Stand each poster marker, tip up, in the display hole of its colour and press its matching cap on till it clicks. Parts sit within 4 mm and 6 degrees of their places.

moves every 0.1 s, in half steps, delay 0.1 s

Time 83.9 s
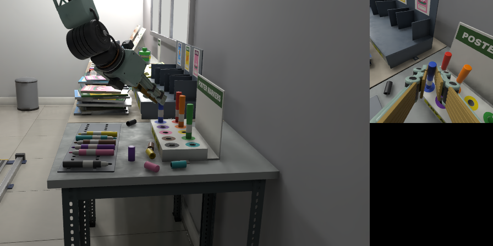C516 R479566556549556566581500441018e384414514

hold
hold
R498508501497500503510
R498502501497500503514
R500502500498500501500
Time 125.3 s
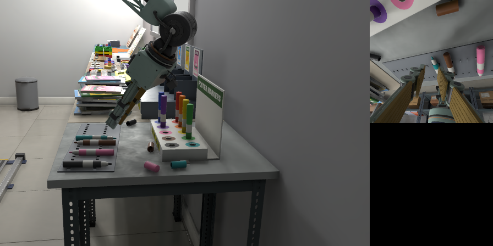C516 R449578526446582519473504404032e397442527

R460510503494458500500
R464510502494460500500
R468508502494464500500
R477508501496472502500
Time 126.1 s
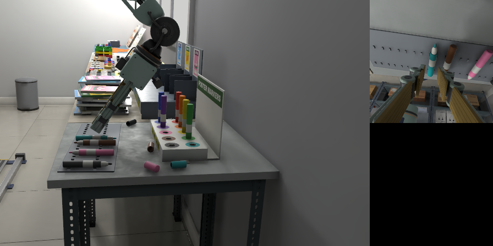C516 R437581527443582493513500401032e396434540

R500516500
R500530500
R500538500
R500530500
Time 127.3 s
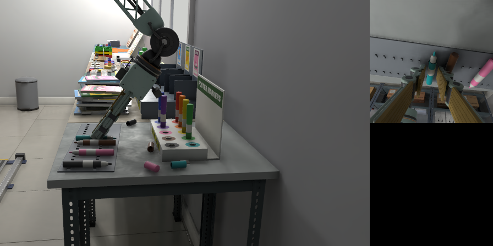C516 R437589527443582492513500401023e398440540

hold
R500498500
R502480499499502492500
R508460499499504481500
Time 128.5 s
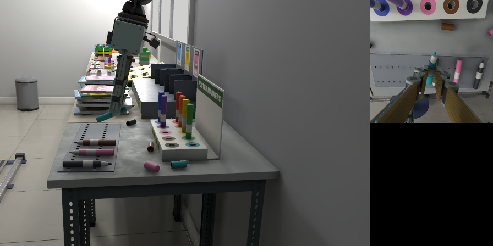C516 R455564522489599493503494400016e378398537

R574484476499504457500
R574490476499502457500
R574496476499502457500
R573504476499504455500
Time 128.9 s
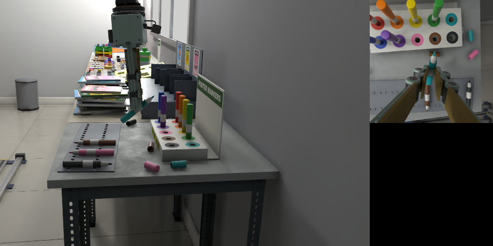C516 R470561517517598493498493400016e374393534

R573510476499504455500
R570512475499502457500
R568516476499502457500
R564518476501502456500
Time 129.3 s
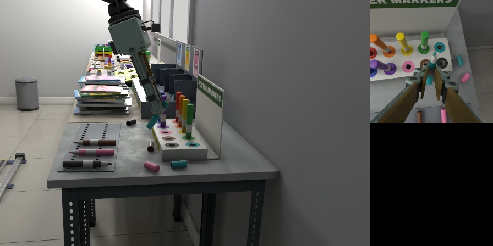C516 R485562512544589492494494400016e376395530

R559520480501504456500
R554518480501502456500
R546520481499502457500
R541520483500502459500
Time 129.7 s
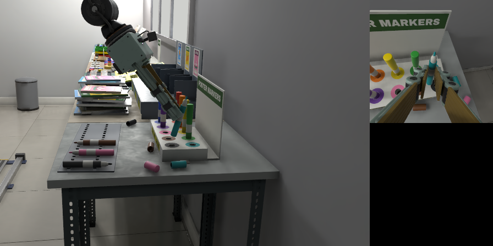C516 R497565508568573491490497401016e380404526

R531518487501502467500
R524516490502500478500
R513510495500500489500
R504508498500500496500
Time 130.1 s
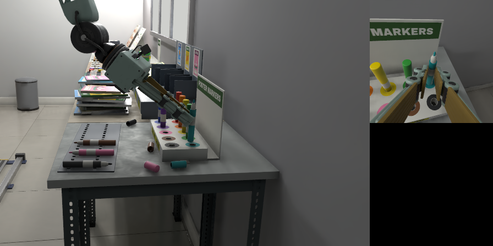C516 R503568505581558491489500401016e385413523

R500502500
hold
hold
R500502500
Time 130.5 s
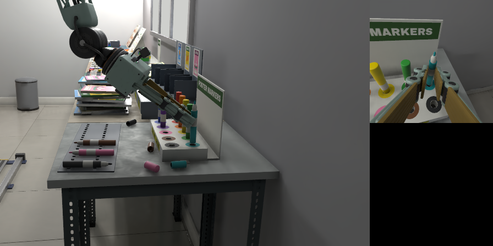C516 R503569505582557491489500401016e385413523

R500504500
R500508500
R500510500
R500512500
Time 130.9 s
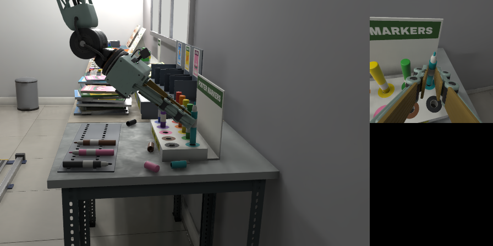C516 R503570505581557491489500401016e386414522

R500514500
R500514500
R500514500
R498512501
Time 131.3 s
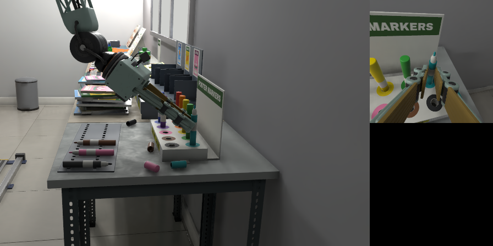C516 R503573505581557491489500401016e387417522

R498512501
R500512500
R502510499
R500510500
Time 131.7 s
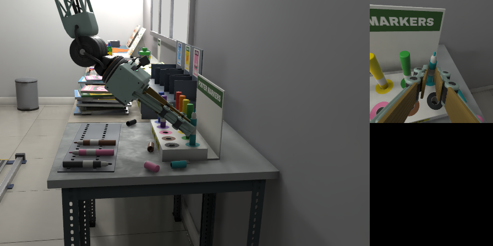C516 R503575505581557491489500401016e388419522

R500510500
R500512500
R500512500
hold
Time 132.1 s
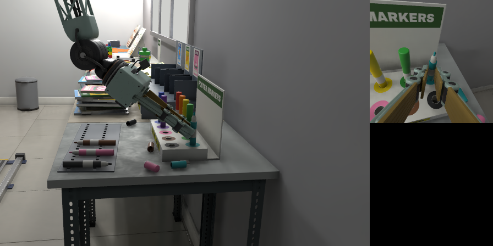C516 R503577505581557491489500401016e389421522

hold
hold
hold
R500502500500500500515
hold
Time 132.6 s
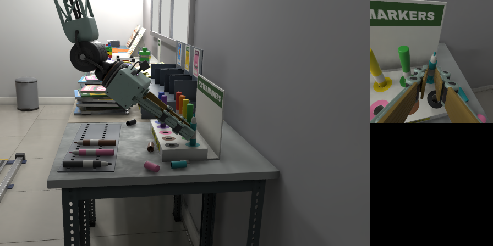C516 R503578505582557491489500401017e389421522

hold
hold
hold
R492496501499498507500
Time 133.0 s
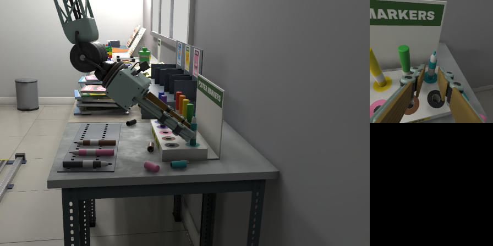C516 R503578505582557491489500401032e389421522

R481492501497498514500
R476488499494496522500
R478492498493494529500
R484492492491494536500
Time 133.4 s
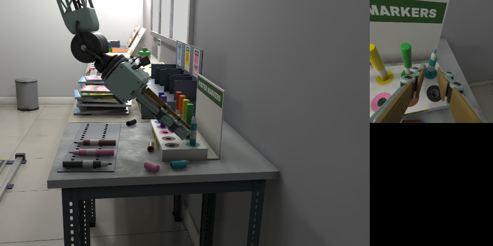C516 R499577505574567491492495400032e386414523

R487492484491494541500
R491494478492492542500
R495498472492492542500
R499498466493494540500
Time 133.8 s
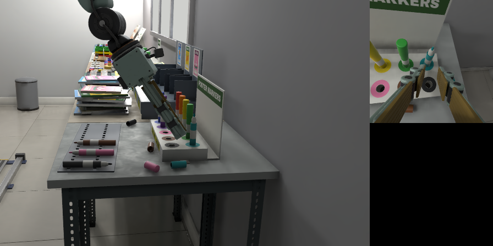C516 R497576501553584490500488401032e383410523

R502500462493494540494
R504500457493492540500
R504506457493492540500
R505508459493492540500
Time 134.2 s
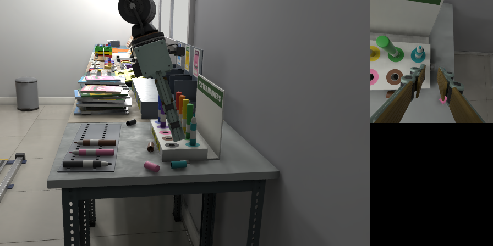C516 R497576493527596488510485402025e387418521

R504512462492490538500
R505514465491490536500
R504516468492490534500
R502520473493492531500
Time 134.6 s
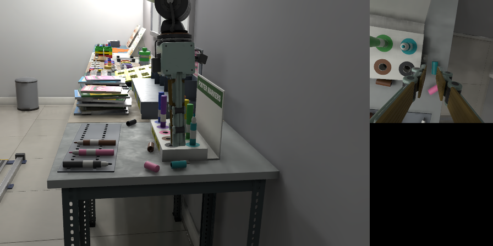C516 R498577486502599486522486403026e395438519

R500522478493492529500
R501524487494494522500
R501522493494496518500
R500516496
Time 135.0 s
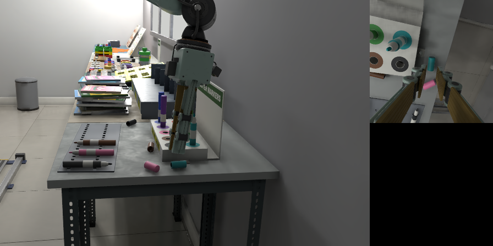C516 R498581482485597483528488405026e400462519

hold
hold
hold
R500502500
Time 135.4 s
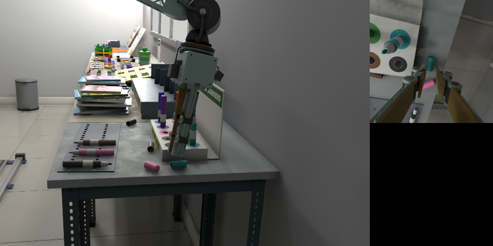C516 R498582482484597482529487405026e401465520

hold
R500504500500498500500
R502512499500496500500
R502520499500496500500
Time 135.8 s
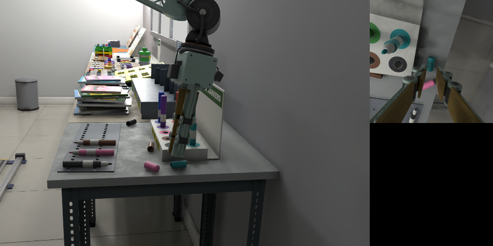C516 R498583482484597482530487406026e401465520

R502526499
R500526500
R500522500
R500516500
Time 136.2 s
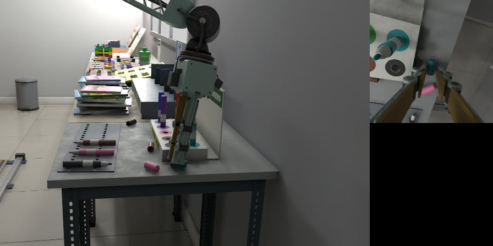C516 R498588482484597481531487406025e401469520

R500510500
R500506500
hold
R500500500500500500474
R500500500
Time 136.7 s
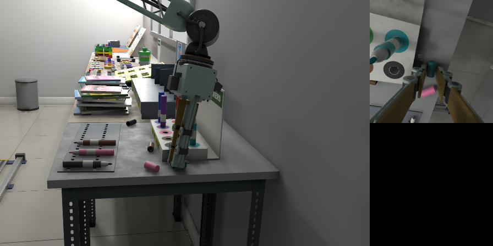C516 R498589482484597481531487406026e402470520

hold
hold
hold
hold
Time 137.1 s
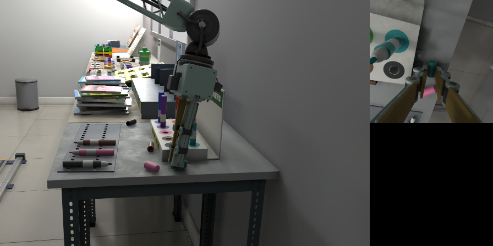C516 R498589482484597481531487406018e402470520

R500498500501500497500
R499488498501502491500
R501476497501502480500
R505466502503504471500
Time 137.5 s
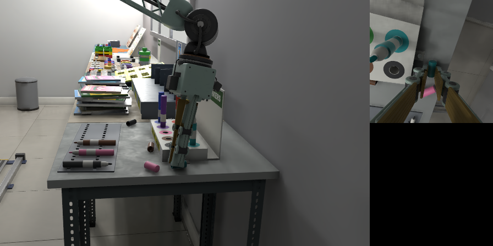C516 R498588482488597481529486406018e400459520

R507462506505506465500
R506462510506506463500
R506460515505504461500
R505458517505504459500
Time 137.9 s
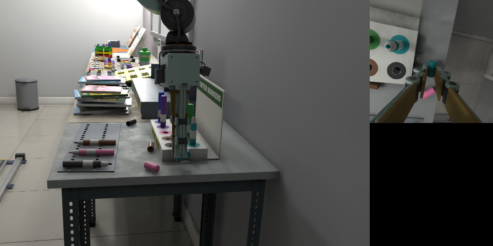C516 R500581484512598483522481404018e392431519

R504460520505504459500
R500458522505502459500
R501458523505502461500
R501460523505500461500
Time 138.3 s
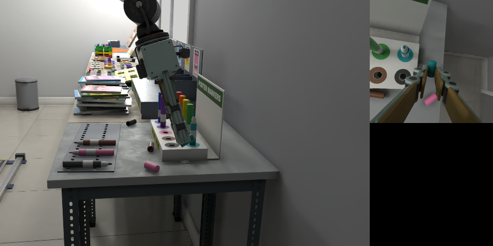C516 R500573488540590485513478403018e384412520

R503462523508500462500
R501464523508498462500
R497468529510498461500
R503468527512494460500
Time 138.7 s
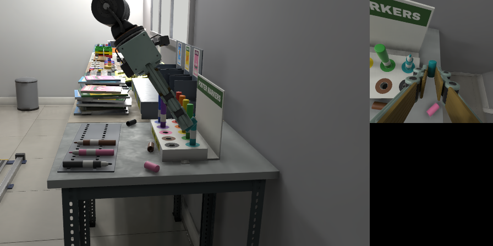C516 R500565492563577489507480402018e379404518

R505472522514494462500
R507474521516492461500
R507480521515492459500
R508488518515492459500
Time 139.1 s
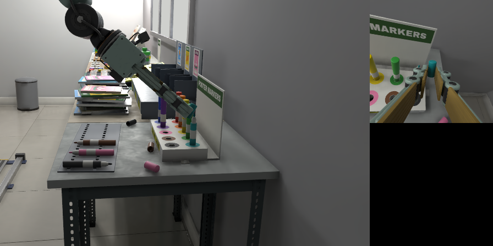C516 R501558498582558497506487401018e379406514

R509494518515492459500
R511502515516492461500
R511508515514492462500
R511514515510494468500
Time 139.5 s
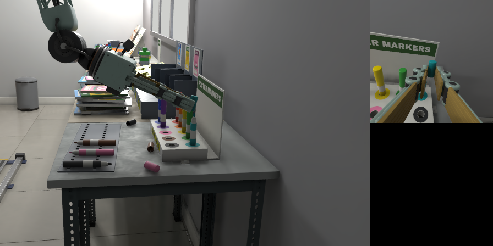C516 R502557502594535506508496400018e384419508

R509518511507496475500
R504514505505498485500
R502508499
hold
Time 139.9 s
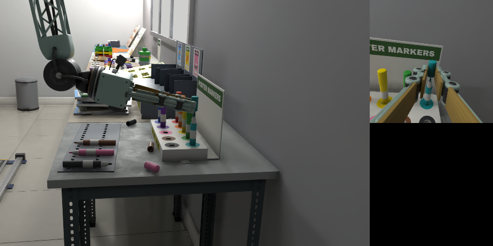C516 R503560504597521510510500400018e388429506

hold
hold
hold
R502510499
R502520499
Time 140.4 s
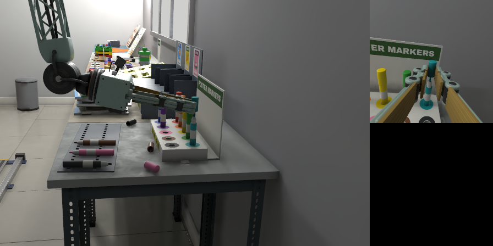C516 R503560504597520510510500401018e388430506

R500526500
R498528501
R500526500
R502526499
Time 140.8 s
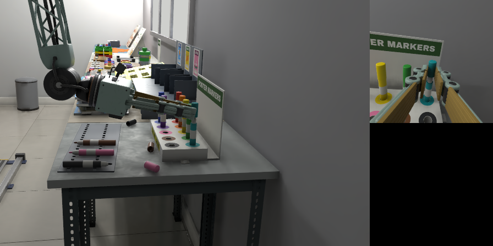C516 R503565504597520510510500401018e390435505

R500522500
R500518500
R500514500
R500514500
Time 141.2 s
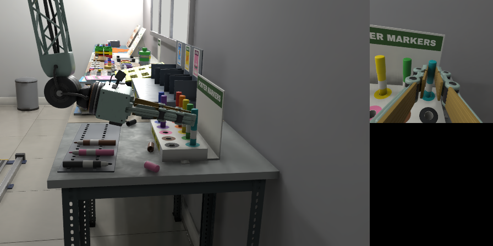C516 R503568504598519510510500401018e391438505

hold
R500514500
hold
hold
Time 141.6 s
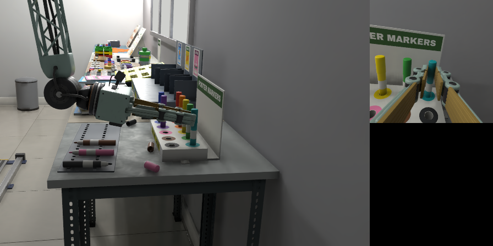C516 R503568504598519510510500401018e391438505

R500508500500500504510
R500504500500500504514
R500502500
hold
hold
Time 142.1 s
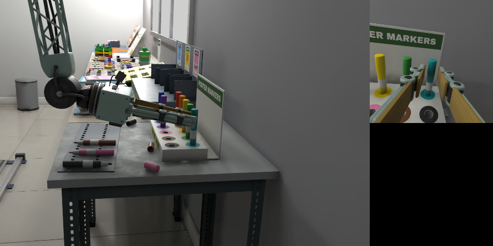C516 R503569504597521510510500401032e391438505

R497500499
R481504497500500504500
R461508495499500509500
R439510493497498514500
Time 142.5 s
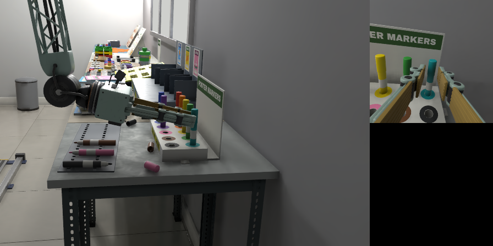C516 R501569504597523510510500400032e390435504

R424514490497498519500
R410516487498498522500
R401520487499498524500
R394522485498498527500
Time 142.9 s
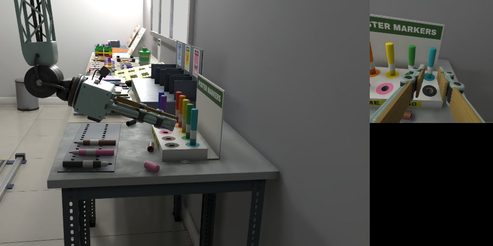C516 R484572501593535510510500401032e384425500

R390522485496498528500
R388522486497498529500
R388524486497498529500
R395522487499496529500
